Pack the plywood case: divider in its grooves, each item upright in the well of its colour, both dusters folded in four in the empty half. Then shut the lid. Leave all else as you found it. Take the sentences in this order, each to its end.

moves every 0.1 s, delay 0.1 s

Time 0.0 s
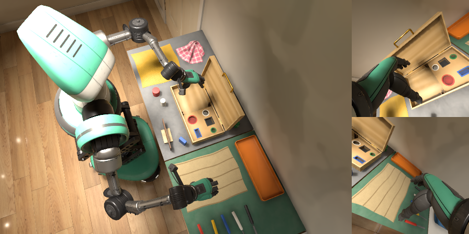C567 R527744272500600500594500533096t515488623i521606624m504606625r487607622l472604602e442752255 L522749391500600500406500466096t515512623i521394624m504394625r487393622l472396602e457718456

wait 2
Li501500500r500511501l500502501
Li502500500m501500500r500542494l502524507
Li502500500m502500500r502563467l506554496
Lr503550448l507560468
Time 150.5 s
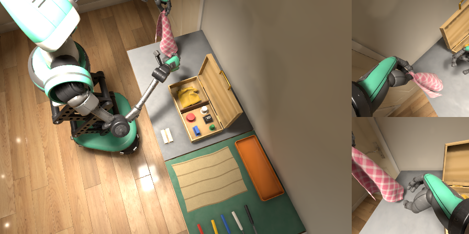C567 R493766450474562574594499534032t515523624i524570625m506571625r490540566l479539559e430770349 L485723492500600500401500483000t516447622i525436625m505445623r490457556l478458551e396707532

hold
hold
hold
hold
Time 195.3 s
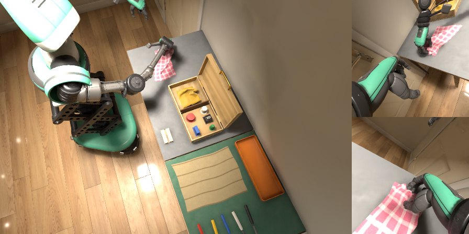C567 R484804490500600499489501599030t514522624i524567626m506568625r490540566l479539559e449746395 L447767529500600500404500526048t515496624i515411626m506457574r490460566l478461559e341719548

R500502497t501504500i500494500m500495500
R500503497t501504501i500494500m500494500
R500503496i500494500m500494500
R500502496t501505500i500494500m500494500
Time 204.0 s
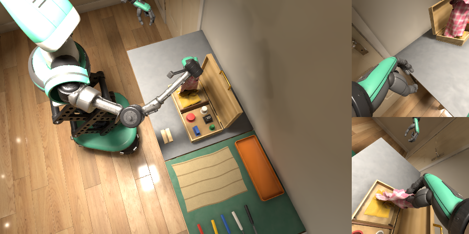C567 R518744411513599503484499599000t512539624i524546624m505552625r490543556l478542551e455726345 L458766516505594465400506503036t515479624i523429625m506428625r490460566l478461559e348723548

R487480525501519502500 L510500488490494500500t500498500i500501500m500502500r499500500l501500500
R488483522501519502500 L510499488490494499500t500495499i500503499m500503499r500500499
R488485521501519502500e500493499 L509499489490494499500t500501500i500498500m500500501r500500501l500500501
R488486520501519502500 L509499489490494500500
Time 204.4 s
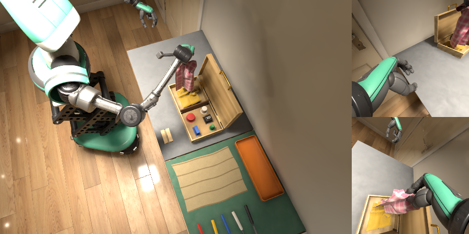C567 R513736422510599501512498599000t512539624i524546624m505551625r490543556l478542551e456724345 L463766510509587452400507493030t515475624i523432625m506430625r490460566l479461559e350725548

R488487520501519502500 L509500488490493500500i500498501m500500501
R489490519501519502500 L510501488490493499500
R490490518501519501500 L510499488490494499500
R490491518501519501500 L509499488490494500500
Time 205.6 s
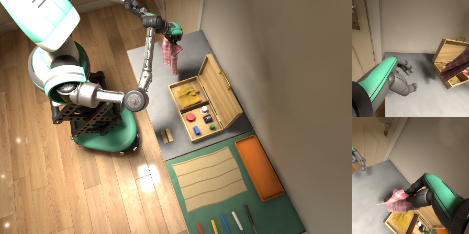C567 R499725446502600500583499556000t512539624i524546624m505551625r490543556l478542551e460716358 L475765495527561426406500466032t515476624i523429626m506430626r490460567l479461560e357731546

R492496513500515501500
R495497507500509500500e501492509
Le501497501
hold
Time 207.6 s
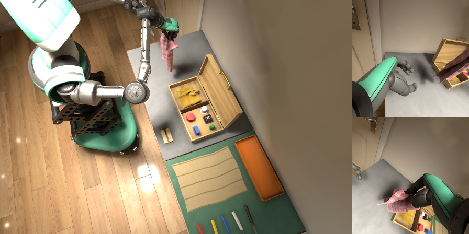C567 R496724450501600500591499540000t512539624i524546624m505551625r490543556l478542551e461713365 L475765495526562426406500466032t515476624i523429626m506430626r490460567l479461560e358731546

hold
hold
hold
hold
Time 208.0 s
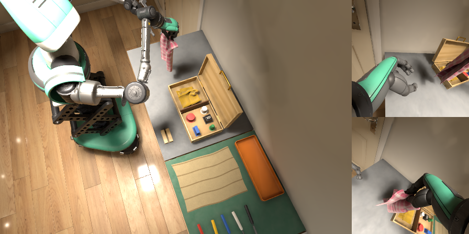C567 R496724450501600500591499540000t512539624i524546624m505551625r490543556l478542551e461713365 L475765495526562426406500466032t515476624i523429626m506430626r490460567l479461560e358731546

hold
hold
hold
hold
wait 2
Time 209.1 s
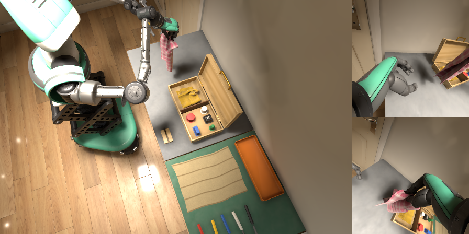C567 R496724450501600500591499540000t512539624i524546624m505551625r490543556l478542551e461713365 L475765495527561426406500465032t515477624i523429626m506430626r490460567l479461560e358731546

L497506473495487496500t500499500i500501500m500501500l501500500e497519495
L497505472495486496500l501500500e498531491
L498505472495485496500m500499500l500500501
L499505472494485495500
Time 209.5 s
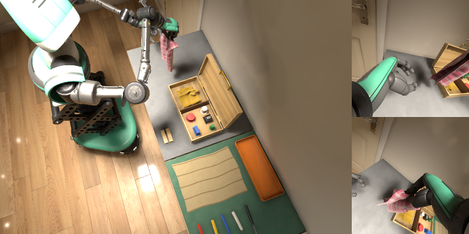C567 R496724450501600500591499540000t512539624i524546624m505551625r490543556l478542551e461712365 L474768483545555429415501447030t515475624i523431626m506431626r490460566l479461560e356738544

L499505472494484495500
L499506472494484495500
L499505472495484495500l500500499e507542468
L499505471495484496500e509539465
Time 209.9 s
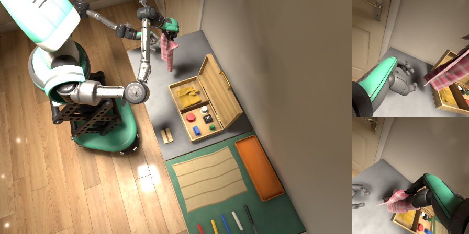C567 R496724450501600500591499540000t512539624i524546624m505551625r490543556l478542551e461713365 L474770471564545438430501429030t515475624i523431626m506431625r490460566l479461560e358757535

L503504475496488497500
L509503480498493498500
L512502486499497499500
L513501489
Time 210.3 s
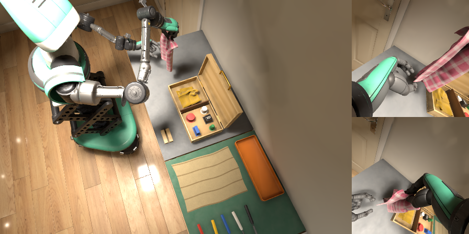C567 R496724450501600500591499540000t512539624i524546624m505551625r490543556l478542551e461712365 L477771462575539446442500419030t515475624i523431626m506431625r490460566l478461559e362770521

L513500490
L512500491
L508500494
hold
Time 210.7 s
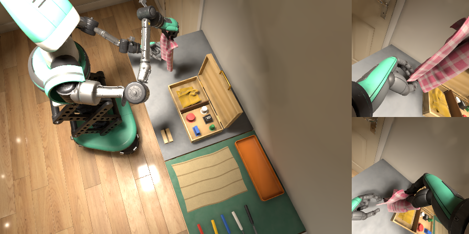C567 R496724450501600500591499540000t512539624i524546624m505551625r490543556l478542551e461712365 L483772458575539446442500419030t515475624i523431626m506431625r490460566l478461559e368773516

hold
Li500502500m500501500
L500500500t500496500i500506500m500505500
hold
Lt500496500i500506500m500505500
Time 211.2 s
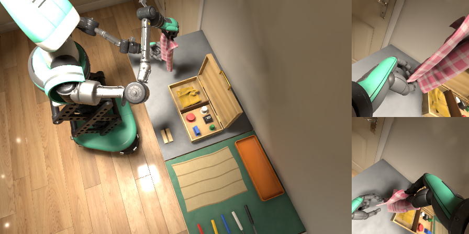C567 R496724450501600500591499540000t512539624i524546624m505551625r490543556l478542551e461712365 L483772457575539446442500419025t515474624i524434626m506433625r490460566l478461559e369773515

Lt500496500i500506500m500505500
Li500506500m500505500
Lt499496500i500506500m500505500
Lt499496500i500506500m500505500
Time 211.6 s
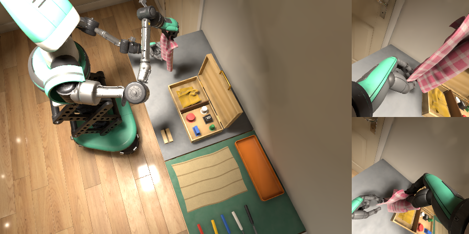C567 R496724450501600500591499540000t512539624i524546624m505551625r490543556l478542551e461712365 L483772457575539446442500419014t516469624i524442626m506440625r490460566l478461559e369773515

Lt500496500i500506500m500505500
Lt500496500i500506499m500505500
Lt500496500m500505500
Lt500496500i500503499m500505500
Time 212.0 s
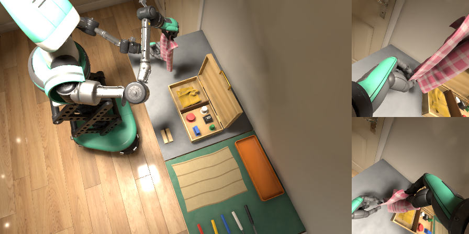C567 R496724450501600500591499540000t512539624i524546624m505551625r490543556l478542551e461712365 L483772457575539446442500419002t515464624i524449625m506446625r490460566l478461559e369773515

Lt500495500i500504499m500505500
Lt500495500m500506500
Lt500494499
Lt500493499i499501500m500503498
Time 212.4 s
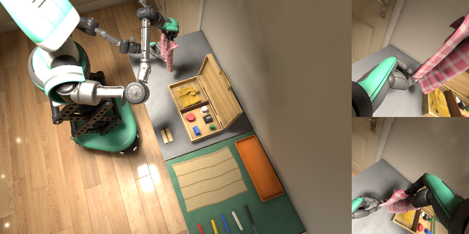C567 R496724450501600500591499540000t512539624i524546624m505551625r490543556l478542551e461712365 L483772457575539446442500419000t515463625i525451625m507450627r490460566l478461559e369773515

Lt502481493i497507497m499509494r500500499l501500499
Lt503468485i495513494m498515490r500500497l501500497
Lt505462480i494517492m496519488
Li495517492r500500497l501500497
Lr500500497
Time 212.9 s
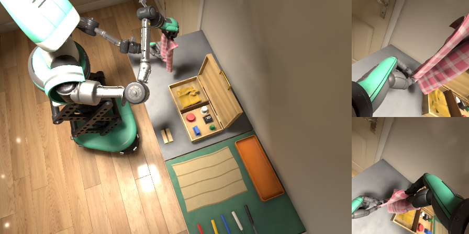C567 R496724450501600500591499540000t512539624i524546624m505551625r490543556l478542551e461712365 L483772457575539446442500419000t514459625i523451625m506451626r490460563l479461557e369773515

Lm497518489l501499498
Lr500500497l500500498
Ll500500498
Lr500499497l500500498
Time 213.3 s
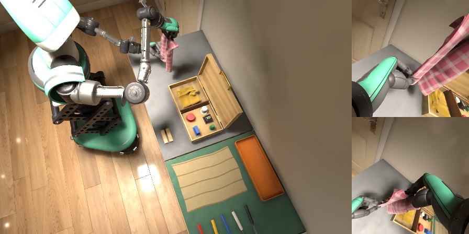C567 R496724450501600500591499540000t512539624i524546624m505551625r490543556l478542551e461712365 L483772457575539446442500419000t514459624i524451625m507451626r490460560l479460554e369773515

Ll500499498
hold
Lr499499499l500499499
Ll500499499
Lr500499499
Lr500499499l500499499
Lr500498499
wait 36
R500499499501500501500 L500499501501500500500
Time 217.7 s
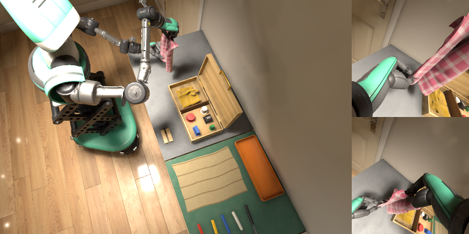C567 R496724450501600500591499540000t512539624i524546624m505551625r490543556l478542551e461712365 L483772457575539446442500419000t514459624i524451625m506451626r490457556l478458550e369773515

R501498496505500503500 L499495507505503503500
R503497493510501504500 L499490513510507506500e507479524
R504497491513501505500 L499485518512508507500
R504498490513501506500 L498483521512508508500
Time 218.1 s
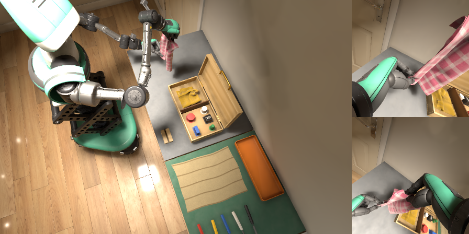C567 R497723449497599510592499540000t512539624i524546624m505551625r490543556l478542551e461714362 L483769461569548446437504423000t514459624i524451625m506451626r490457556l478458550e370769520

R503500490512501506500 L497480523512508508500
R503501491512501505500 L498477525513509508500
R504504491513501505500 L499474526513509508500
R504506491513500505500 L499472525512508507500
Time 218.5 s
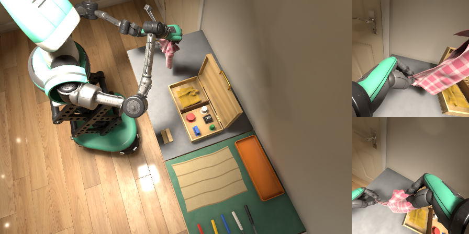C567 R498723445489595529592499538000t512539624i524546624m505551625r490543556l478542551e459720354 L481761472555566449427510433000t514459624i524451625m506451626r490457556l478458550e372756531

R503509493513500505500 L499471524512508508500
R502512495513501506500 L500469524512508508500e507468513
R501514497513501506500 L501467522512508508500e509469510
R501516499512501505500 L501467519512508508500
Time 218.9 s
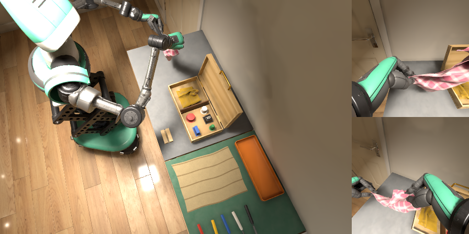C567 R499727443482587547593499537000t512539624i524546624m505552625r490543556l478542551e455728345 L481748483541580457418512444000t514459624i524451625m506451626r490457556l478458550e375743538

R499518502512501505500 L502467516512508508500
R499519504513501506500 L503468513512509507500
R498519507513501506500 L504469510512509507500
R497519509513501505500 L505471508513508508500
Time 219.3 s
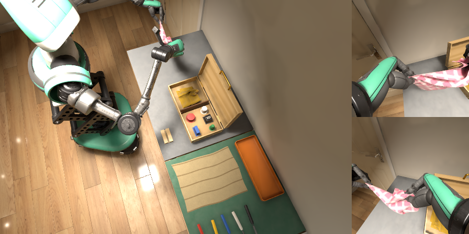C567 R499735445477575562593500535000t512539624i524546624m505552625r490543556l478542551e451736340 L481735490527591468410511457000t514459624i524451625m506451626r490457556l478458550e381732539

R496519511512501504500e491514494 L505474505513508508500
R496517511510501504500t507533483m500485491 L506477503512508507500
R495515512t506523490i497494497m501493495r500499502l500499501 L506479501512508507500
R495513513502500501500t503501498i501510501m501508499r501496504l500499503 L506482500512508507500
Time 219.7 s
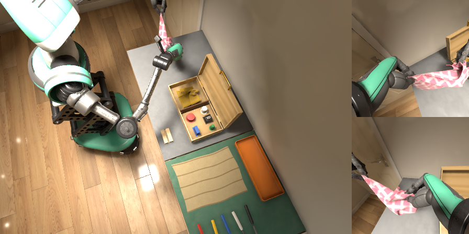C567 R497742450473562574594500534000t512539624i524546624m505552625r490543556l478542551e447742337 L483724493512598483405507471000t514459624i524451625m506451626r490457556l478458550e391723536

R496511513t503485500i502521501m500517500r500498508l501498506 L505485499513508507500
R497508511t503481501i500522500m500518501r500499507 L504489498512507507500
R497505506t501482501i499517499 L502494498507504504500
Rt500493501i499507500m500505501r500500502l500500502 Lm497519488
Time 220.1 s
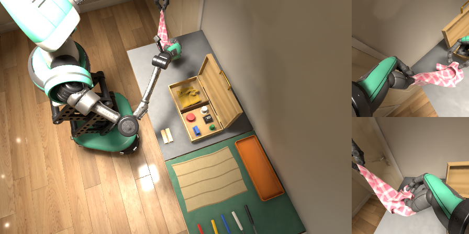C567 R495747455473561574594500534028t515526624i524568625m506570625r490540564l479539557e447745340 L485718493501600499402500482000t514459624i524451625m506451626r490457556l478458550e399714530

Rr500500502l500500502 L500499500
R500499499m500499500r500500501 L500499500500500500500
R502502493t500501500
R503506486t500502500i500499500
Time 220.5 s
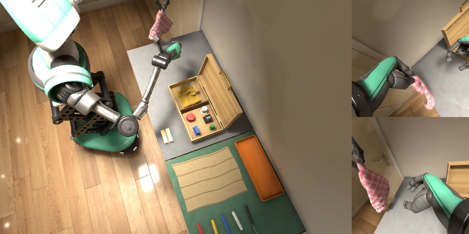C567 R495747455473561574594500534035t515522625i524572625m506572626r490540566l478539559e447745340 L485718493500600500402500483000t514458624i524451625m507451626r490457556l478458550e400713529

R502512484m500499500
R501517486i500499500
R499522494
R498525501
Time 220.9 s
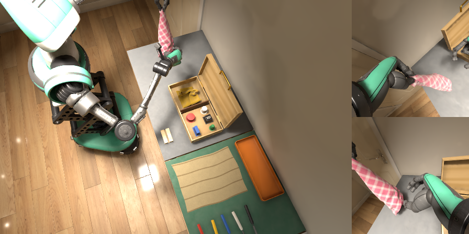C567 R496753448473561574594500534032t515523625i524571625m506571626r490540566l478539559e443746335 L485718493500600500402500483000t514458624i524451625m507451626r490457556l478458550e400713529

R498525504
R498521503
R498512501
R499504500
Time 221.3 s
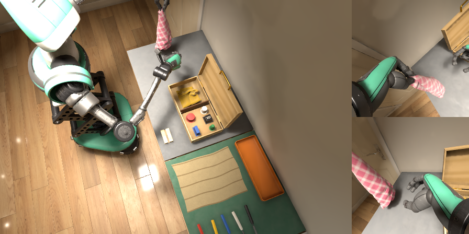C567 R495763450473562574594500534032t515523625i524570625m506570626r490540566l478539559e441750335 L485718493500600500402500482000t514458624i524451625m507451626r490457556l478458550e400713529

R500500500
hold
hold
hold
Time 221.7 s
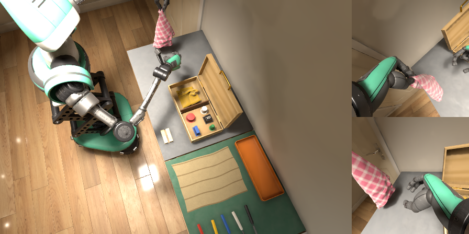C567 R495764450473562574594500534032t515523625i524570625m506570626r490540566l478539559e441750335 L485718493500600500402500482000t514458624i524451625m507451626r490457556l478458550e400713529

hold
hold
hold
hold
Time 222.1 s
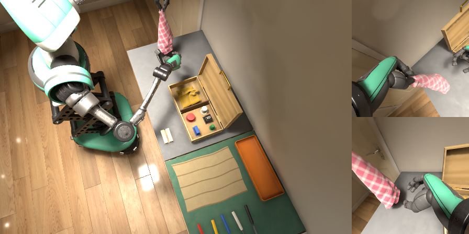C567 R495763450473562574594500534032t515523625i524570625m506570626r490540566l478539559e441750335 L485718493500600500402500482000t514458624i524451625m507451626r490457556l478458550e400713529

hold
hold
hold
hold
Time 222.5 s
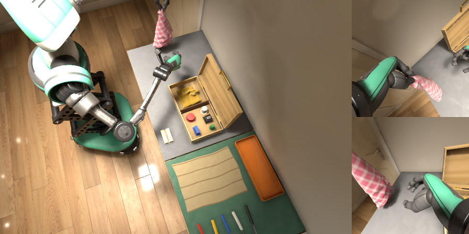C567 R495763450473562574594500534032t515523625i524570625m506570626r490540566l478539559e441750335 L485718493500600500402500483000t514458624i524451625m507451626r490457556l478458550e400713529

hold
hold
Li494518491
hold
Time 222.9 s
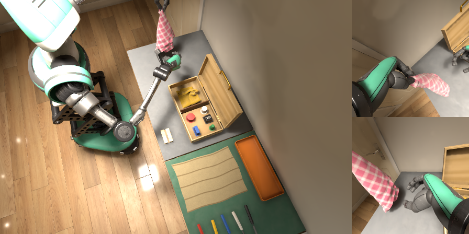C567 R495763450473562574594500534032t515523625i524570625m506570626r490540566l478539559e441750335 L485718493500600500402500482000t514458624i524450626m507451626r490457556l478458550e400713529

hold
hold
hold
hold
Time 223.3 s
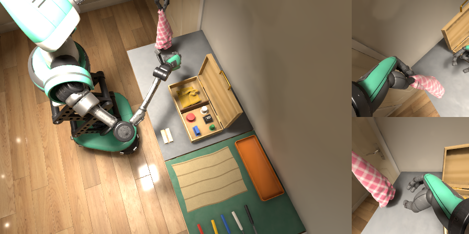C567 R495763450473562574594500534032t515523625i524570625m506570626r490540566l478539559e441750335 L485718493500600500402500482000t514458624i524450626m507451626r490457556l478458550e400713529

hold
Lt505466482
hold
hold
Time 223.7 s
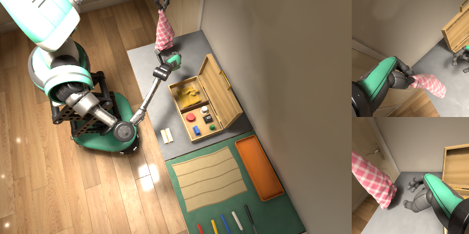C567 R495763450473562574594500534032t515523625i524570625m506570626r490540566l478539559e441750335 L485718493500600500402500482000t514457624i524450626m507451626r490457556l478458550e400713529

hold
hold
hold
hold
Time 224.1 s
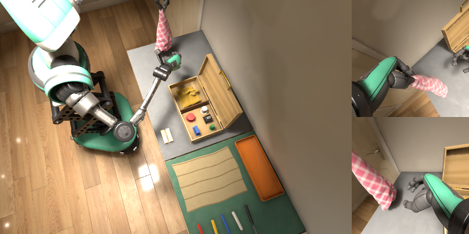C567 R495763450473562574594500534032t515523625i524570625m506570626r490540566l478539559e441750335 L485718493500600500402500482000t515456624i524450626m507451626r490457556l478458550e400713529

hold
hold
hold
hold
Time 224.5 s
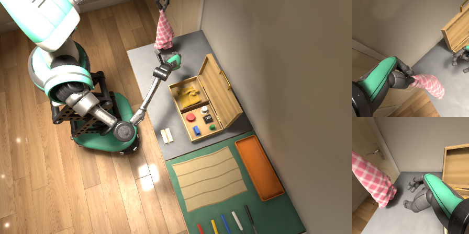C567 R495763450473562574594500534032t515523625i524570625m506570626r490540566l478539559e441750335 L485718493500600500402500482000t514456624i524450626m507451627r490457556l478458550e400713529

hold
hold
hold
hold
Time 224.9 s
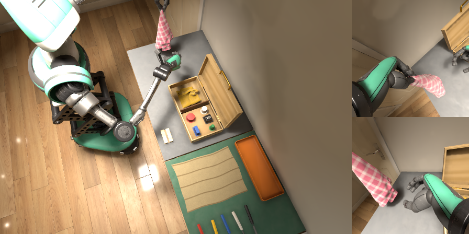C567 R495763450473562574594500534032t515523625i524570625m506570626r490540566l478539559e441750335 L485718493500600500402500482000t514456624i524450625m507451627r490457556l478458550e400713529

hold
hold
hold
hold
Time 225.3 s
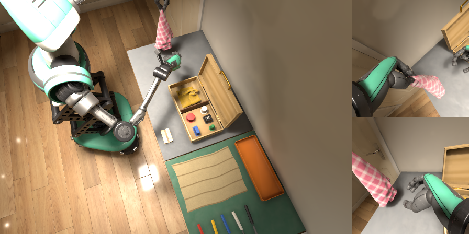C567 R495763450473562574594500534032t515523625i524570625m506570626r490540566l478539559e441750335 L485718493500600500402500482000t514456624i524451625m507451627r490457556l478458550e400713529

hold
hold
hold
hold
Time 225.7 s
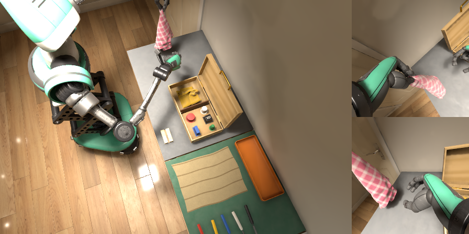C567 R495763450473562574594500534032t515523625i524570625m506570626r490540566l478539559e441750335 L485718493500600500402500482000t514456624i524451625m507451627r490457556l478458550e400713529

hold
hold
hold
hold
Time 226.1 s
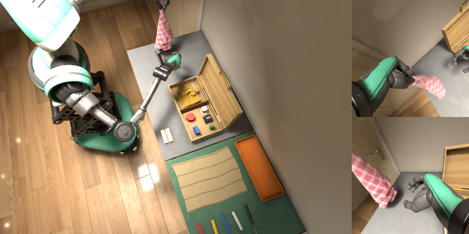C567 R495763450473562574594500534032t515523625i524570625m506570626r490540566l478539559e441750335 L485718493500600500402500482000t514456624i524451625m507451627r490457556l478458550e400713529

hold
hold
hold
hold
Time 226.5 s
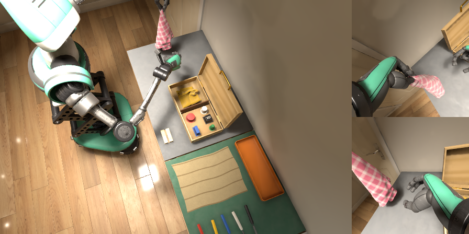C567 R495763450473562574594500534032t515523625i524570625m506570626r490540566l478539559e441750335 L485718493500600500402500482000t514456624i524451625m507451627r490457556l478458550e400713529

L498500499500508500500
L496500499500515500500
L495499499500517500500
L496499499500518500500
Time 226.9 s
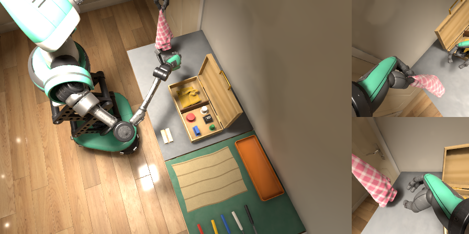C567 R495763450473562574594500534032t515523625i524570625m506570626r490540566l478539559e441750335 L484718493500600500400500497000t514456624i524451625m507451627r490457556l478458550e399714530

L496500499500518500500
L496500499500518500500e495502504
L496500499500517500500e495501504
L496499499500517500500
